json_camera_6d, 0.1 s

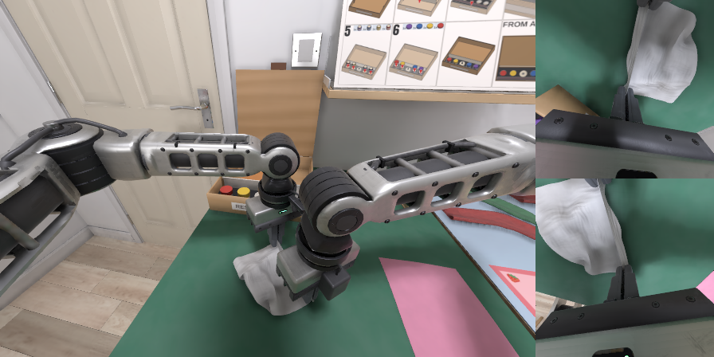R 72 199 313, 0 84 54, 89 -25 37, 2. L 18 137 404, 0 84 55, -90 24 -36, 2. Base. Head 3 33. Camera 365, 0 -84 -55
{"right": {"position": [0.072, 0.199, 0.313], "rotation": [-0.449, -0.484, 0.751, 0.894, -0.248, 0.374], "gripper": 0.002}, "left": {"position": [0.018, 0.137, 0.404], "rotation": [0.437, 0.491, -0.754, -0.900, 0.243, -0.363], "gripper": 0.002}, "base": [0.000, 0.000, 0.000], "head": [0.051, 0.577]}

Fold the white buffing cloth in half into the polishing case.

{"right": {"position": [0.067, 0.179, 0.296], "rotation": [-0.487, -0.473, 0.734, 0.874, -0.268, 0.406], "gripper": 0.005}, "left": {"position": [0.008, 0.120, 0.386], "rotation": [0.484, 0.476, -0.735, -0.875, 0.267, -0.403], "gripper": 0.000}, "base": [0.000, 0.000, 0.000], "head": [0.052, 0.577]}
